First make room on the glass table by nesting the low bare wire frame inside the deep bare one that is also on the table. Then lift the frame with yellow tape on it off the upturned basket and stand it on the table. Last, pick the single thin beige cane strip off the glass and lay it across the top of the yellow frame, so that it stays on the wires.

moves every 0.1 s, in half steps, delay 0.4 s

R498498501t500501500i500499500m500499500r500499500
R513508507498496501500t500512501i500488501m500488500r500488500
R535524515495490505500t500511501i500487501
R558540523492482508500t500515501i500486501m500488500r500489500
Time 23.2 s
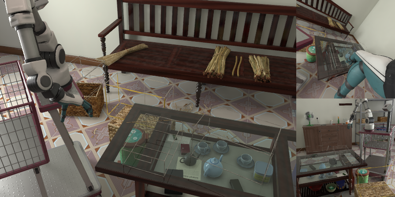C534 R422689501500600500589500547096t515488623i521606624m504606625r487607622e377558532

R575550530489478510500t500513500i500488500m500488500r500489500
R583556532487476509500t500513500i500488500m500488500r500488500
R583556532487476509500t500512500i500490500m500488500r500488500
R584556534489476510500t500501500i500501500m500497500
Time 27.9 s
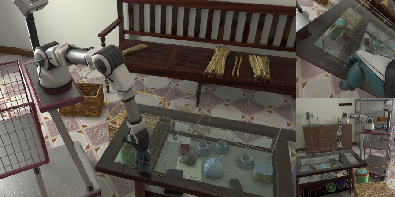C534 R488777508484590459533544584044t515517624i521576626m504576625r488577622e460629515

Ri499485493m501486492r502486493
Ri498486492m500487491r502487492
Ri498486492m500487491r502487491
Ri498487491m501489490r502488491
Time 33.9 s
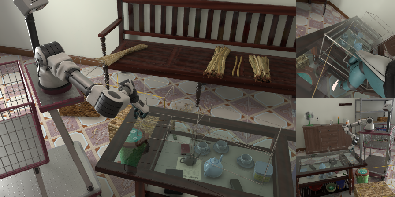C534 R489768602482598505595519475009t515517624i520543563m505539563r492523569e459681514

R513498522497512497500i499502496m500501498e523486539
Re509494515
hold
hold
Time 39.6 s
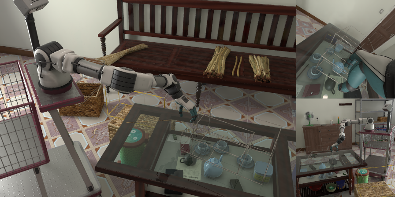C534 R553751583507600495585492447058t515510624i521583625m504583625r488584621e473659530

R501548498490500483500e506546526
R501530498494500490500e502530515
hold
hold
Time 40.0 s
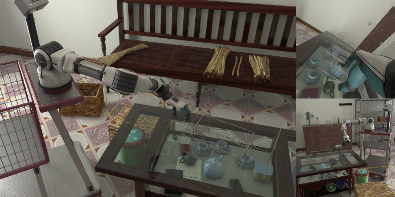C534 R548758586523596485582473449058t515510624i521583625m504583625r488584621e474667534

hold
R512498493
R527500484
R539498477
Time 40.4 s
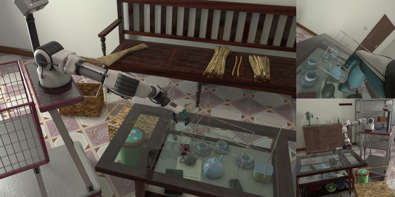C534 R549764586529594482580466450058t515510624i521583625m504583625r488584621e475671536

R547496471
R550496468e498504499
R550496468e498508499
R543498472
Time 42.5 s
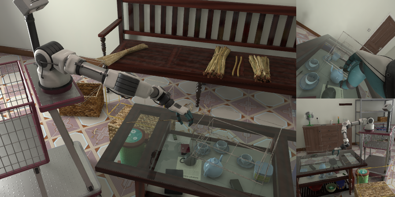C534 R553765587529594485584467457041t515519625i521575626m504575625r488576621e475670536

R436498593502464509500m500499500e512492526
R436496593501466511500e511492530
R438496593499466510500e512492534
R438496593500466508500t500499500e513492538
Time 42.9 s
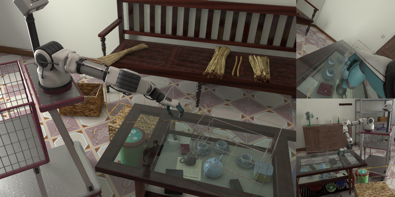C534 R538765609526596493595473483033t516525623i521571625m504574625r488574621e477667541

R438496593500466508500e514492543
R436496593500464508500e515492547
R436496593498464508500e514492551
R439498592498466508500e513492555
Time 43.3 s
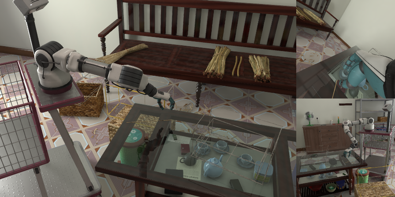C534 R527765627521598498598479505037t515521624i521573625m504574625r488574621e479665546

R438496595497464510500e511490561
R438496595497464510500e509490567
R438496595496464507500e508488570
R436498593496464507500e507488576
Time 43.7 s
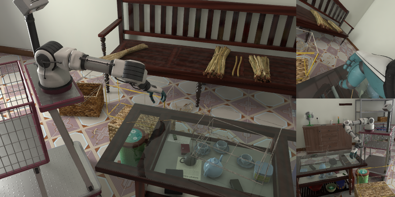C534 R513765647515599502594485530038t515520624i521573625m504574625r488574621e482664556

R436496595496464507500e504486582
R436496595496464507500e501484585
R438496593494466507500e496484588
R438498595494464507500e490482593
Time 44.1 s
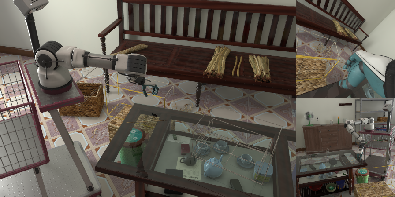C534 R500765667508600502584492553038t515520624i521573625m504574625r488574621e484661570

R436498595494464507500e485480595
R436500593494464507500e481482598
R443520584494468507500e476500593
R451542570497474505500
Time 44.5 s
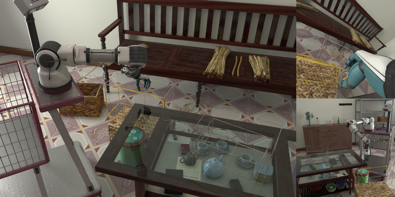C534 R485765689502600499565499576038t515520624i521573625m504574625r488574621e484657594

R467558541499484504500
R484556514499492502500
R493538502
hold
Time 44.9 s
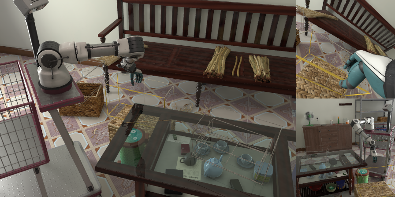C534 R473769708498600495544506589038t515520624i521573625m504574625r488574621e479657613

hold
hold
hold
hold
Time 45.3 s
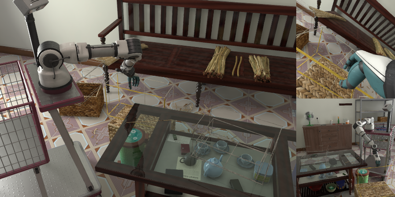C534 R469778711497600494539507592038t515520624i521573625m504574625r488574621e477662617

R501498498
hold
R501498498
Re502508494
hold
R498502499t500505500i500496500m500495500r500496500
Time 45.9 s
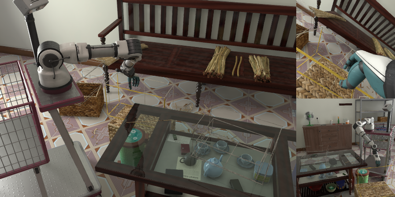C534 R470778711497600494539507592038t515520624i521573625m504574625r488574621e477662617

R498518499
R496538499t500505500m500495500r500496500
R496546499t500504500i500496500m500495500r500496500
R496542499500502500500t500504500i500496500m500495500r500496500
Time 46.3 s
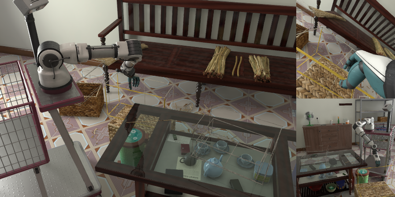C534 R470779711497600494539507592036t515521624i521572625m504573625r488574621e478663616

R498526499t500504500m500495500r500496500e494530498
Rt500504500i500496500m500495500r500496500
Rt500504500i500496500m500495500r499496500
R498496499t500504500m500495500r499496500
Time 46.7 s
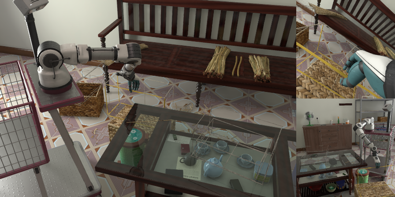C534 R469788711497600494540507592024t515527624i521567625m504566625r488568621e476670617

Rt500505500i500496500m500495500r500496500
Rt500505500i500496500m500495500r500496500
R498498499t500505500i500496500m500494500r500496500
Rt500505500i500496500m500494500r500496500
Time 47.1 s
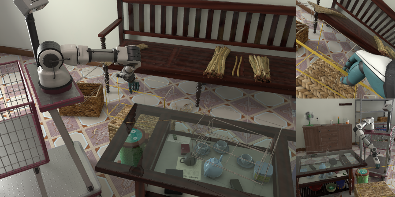C534 R469789711497600494540507591016t515531624i521563625m504561626r487564621e476672617

Rt500505500i500496500m500495500r500496500
Rt500505500i500496501r500496500
Rt500505500i500496500r500496500
Rt500501500i500495500r500495500
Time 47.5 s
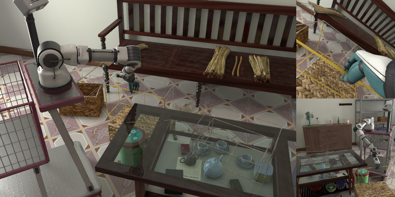C534 R469789711497600494540507591003t515537625i521558625m504553626r487559621e476672617

Rt501510496i499495497m500497498r500492500
Rt502523489i499489494m500493496
Rt505536480i498482490m501489494
Rt505537478i499480489m501489494r502492496
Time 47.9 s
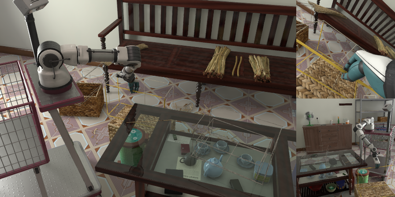C534 R469789710497600494540507591000t515541625i521553626m504550626r487554621e476672617

Ri498480490r502492496
Rt505533480
Rt505533480r501496498
R499494502i498478489
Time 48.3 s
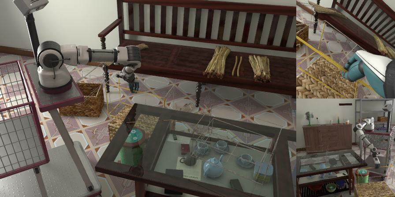C534 R469789711497600494540507591000t516546623i522553625m506548624r487549622e476673617

hold
hold
R498496499
hold
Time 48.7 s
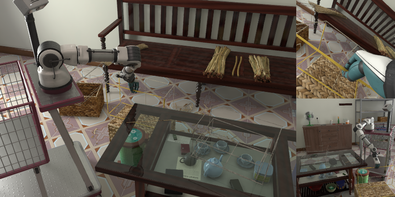C534 R469789711497600494540507591000t515547623i521553625m505547624r487548621e476672617

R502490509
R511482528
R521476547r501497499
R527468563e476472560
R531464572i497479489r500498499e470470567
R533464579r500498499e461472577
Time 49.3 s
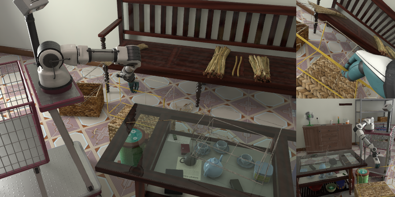C534 R469789711497600494540507591000t515547622i522553625m505547624r488547621e476672618

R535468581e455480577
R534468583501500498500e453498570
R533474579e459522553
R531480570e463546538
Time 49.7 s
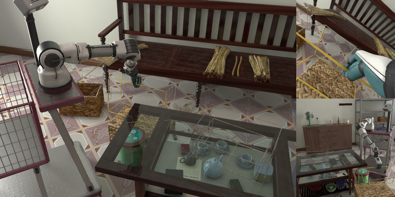C534 R475783723497600494540507591000t515548622i522553625m505547624r488545620e471666629

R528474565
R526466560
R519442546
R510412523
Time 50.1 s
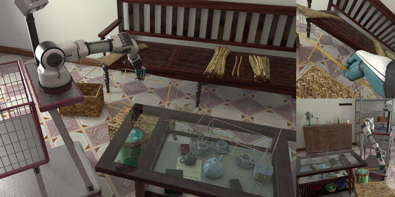C534 R482778740497600494540507591000t515548622i522553625m505547624r488544620e462665643

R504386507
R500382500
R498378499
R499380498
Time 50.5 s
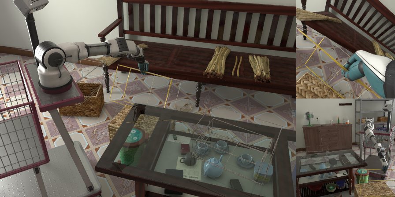C534 R488769754497600494540507591000t515548622i522553625m505547624r488544620e457669649

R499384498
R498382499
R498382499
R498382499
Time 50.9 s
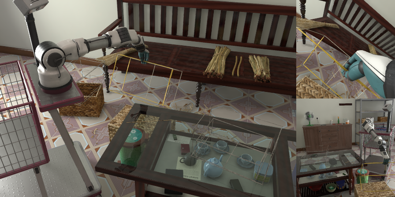C534 R488748754498600494540506591000t515548622i522553625m505547624r488544620e461655646

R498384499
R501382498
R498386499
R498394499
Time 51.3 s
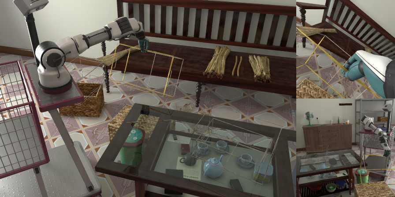C534 R488724754498600494540506591000t515548622i522553625m505547624r488544620e463639642

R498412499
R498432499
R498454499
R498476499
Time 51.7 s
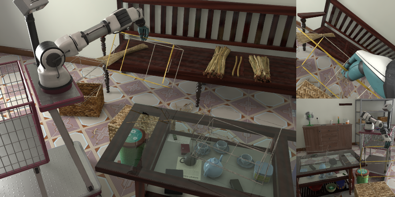C534 R488700754497600494540507591000t515548622i522553625m505547624r488544620e462627639

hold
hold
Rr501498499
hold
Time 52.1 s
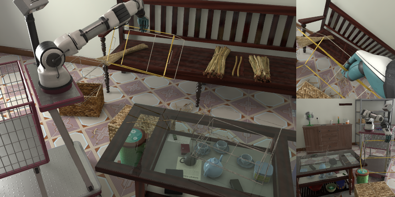C534 R488686754497600494540507591000t515548622i522553625m505547624r488544620e461621638

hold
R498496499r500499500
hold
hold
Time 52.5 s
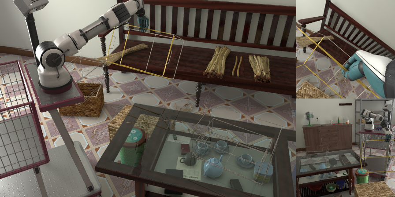C534 R488686754497600494540507591000t515548622i522553625m505547624r489544620e461621638

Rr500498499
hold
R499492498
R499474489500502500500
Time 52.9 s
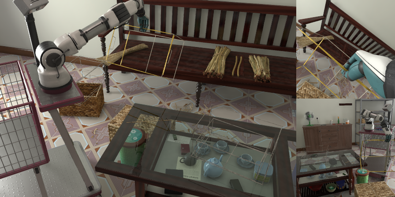C534 R488686754497600494540507591000t515548622i522553625m505547624r489544620e461621638

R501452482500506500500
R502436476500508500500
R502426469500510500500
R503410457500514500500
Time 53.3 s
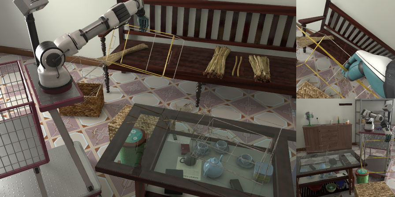C534 R488685754497600494540507591000t515548622i522553625m505547624r488544620e461620637

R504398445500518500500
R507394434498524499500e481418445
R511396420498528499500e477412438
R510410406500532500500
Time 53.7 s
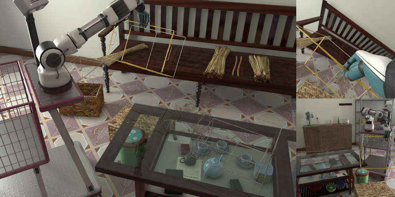C534 R489675749497600494545507589000t515548622i522553625m505547624r488544620e460613633

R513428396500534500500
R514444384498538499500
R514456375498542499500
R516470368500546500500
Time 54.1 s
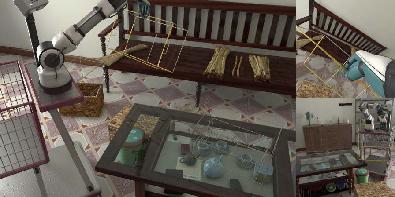C534 R491654736496600495559507580000t515548622i522553625m505547624r488544620e457596621

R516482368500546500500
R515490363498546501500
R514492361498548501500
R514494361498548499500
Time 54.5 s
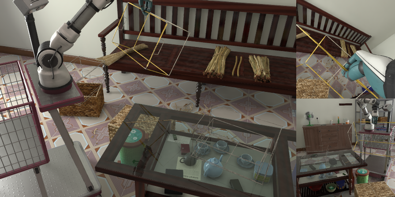C534 R494642711495600496579506561000t515548622i522553625m505547624r488544620e450578603

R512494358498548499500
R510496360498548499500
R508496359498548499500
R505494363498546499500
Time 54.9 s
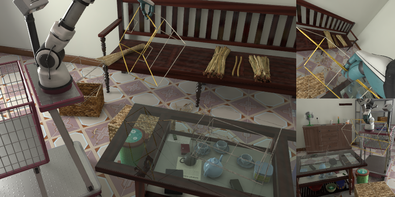C534 R498640679493600499596507527000t515548622i522553625m505547624r488543620e434563584

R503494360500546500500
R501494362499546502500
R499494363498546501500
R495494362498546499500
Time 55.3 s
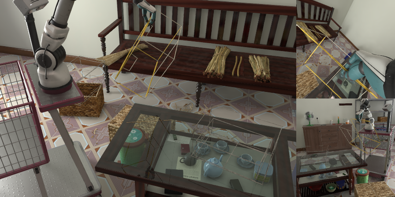C534 R501641649494600501599506492000t515548622i522553625m505547624r488543620e418555576

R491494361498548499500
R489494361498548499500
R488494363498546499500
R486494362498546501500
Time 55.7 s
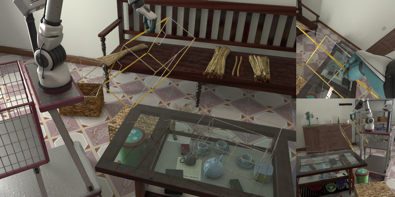C534 R501640619494600503591507459000t515548622i522553625m505547624r488543620e404550575

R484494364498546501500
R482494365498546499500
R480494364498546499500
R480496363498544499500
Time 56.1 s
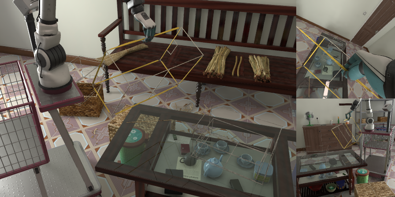C534 R500640593495600505574507433000t515548622i522553625m505547624r488543620e397549576

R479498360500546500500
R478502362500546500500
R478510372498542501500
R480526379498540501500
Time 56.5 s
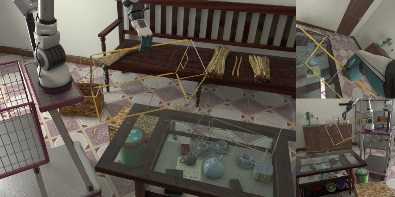C534 R496640560497600506544507410000t515548622i522553625m505547624r488543620e395549573

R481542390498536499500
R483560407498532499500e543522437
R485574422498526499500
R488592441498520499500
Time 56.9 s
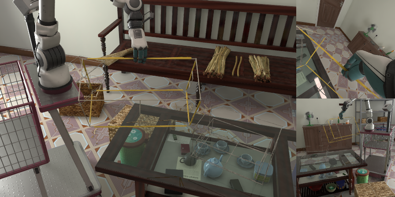C534 R493642535499600507516508402000t515548622i522553625m505547624r488543620e398550567

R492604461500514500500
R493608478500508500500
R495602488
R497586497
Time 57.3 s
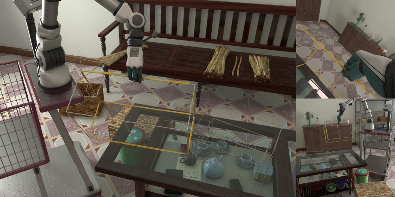C534 R490655514500600507492507401000t515548622i522553625m505547624r488543620e407554555

R498570499
R498554501
R496536501
R498516501
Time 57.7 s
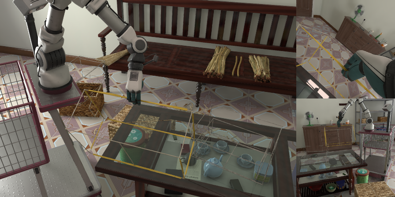C534 R489678508501600507485507401000t515548622i522553625m505547624r488543620e419561545

R498502501500502500500
hold
hold
hold
